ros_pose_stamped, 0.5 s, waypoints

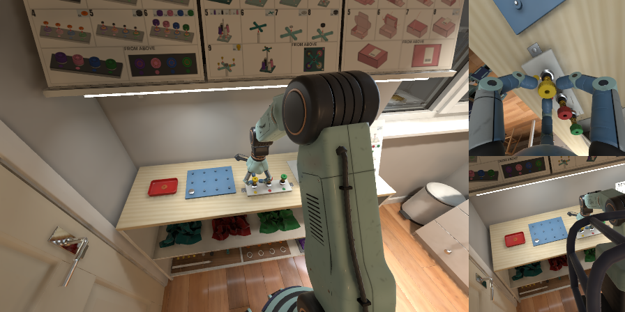R 457 -121 66, 1 1 -100, 24 -97 -1, 32, tips 0 -24 133, 21 12 132, -21 12 132. Base. Head -25 42. Camera 47 175 666, 67 -31 -67, -42 -91 0
pose: {position: {x: 0.4569, y: -0.1207, z: 0.0664}, orientation: {x: -0.993, y: -0.120, z: -0.004, w: 0.003}}
gripper: {position: 0.0323}
thumb: {thumb_x: 0.0000, thumb_y: -0.0242, thumb_z: 0.1328}
index: {index_x: 0.0210, index_y: 0.0119, index_z: 0.1322}
middle: {middle_x: -0.0208, middle_y: 0.0124, middle_z: 0.1321}
base: {forward: 0.0000, left: 0.0000, turn_left: 0.000}
head: {pan: -0.435, tilt: 0.732}

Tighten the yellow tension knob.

pose: {position: {x: 0.4575, y: -0.1211, z: 0.0663}, orientation: {x: -0.806, y: -0.592, z: -0.005, w: 0.000}}
thumb: {thumb_x: 0.0000, thumb_y: -0.0241, thumb_z: 0.1329}
index: {index_x: 0.0211, index_y: 0.0120, index_z: 0.1322}
middle: {middle_x: -0.0209, middle_y: 0.0125, middle_z: 0.1321}
base: {forward: 0.0000, left: -0.0001, turn_left: 0.000}
